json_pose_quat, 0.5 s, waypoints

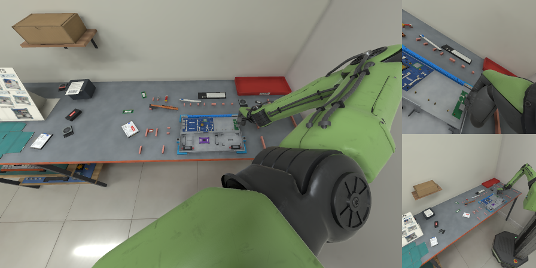R 377 -452 51, 6 6 -100, 85 -53 2, 0, tips 21 44 80, 17 49 125, 6 44 74, -10 40 66. Base. Camera 109 -37 671, 44 -27 -86, -53 -85 0
{"arm": {"position": [0.377, -0.452, 0.051], "rotation": [0.013, -0.872, -0.487, -0.041], "gripper": 0.000, "thumb": [0.021, 0.044, 0.080], "index": [0.017, 0.049, 0.125], "middle": [0.006, 0.044, 0.074], "ring": [-0.010, 0.040, 0.066]}, "base": [0.000, 0.000, 0.000]}

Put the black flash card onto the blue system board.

{"arm": {"position": [0.376, -0.453, 0.062], "rotation": [0.012, -0.872, -0.487, -0.041]}, "base": [0.000, 0.000, -0.001]}
